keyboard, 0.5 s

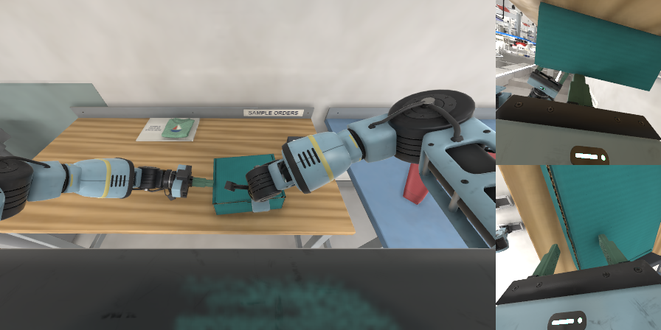R 29 533 300, -3 94 35, -10 -35 93, 74. L -139 524 354, 97 25 5, -5 1 100, 0. Base. Head 0 50. Camera 626, 0 76 64, 100 0 0

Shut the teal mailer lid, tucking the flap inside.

R> f4
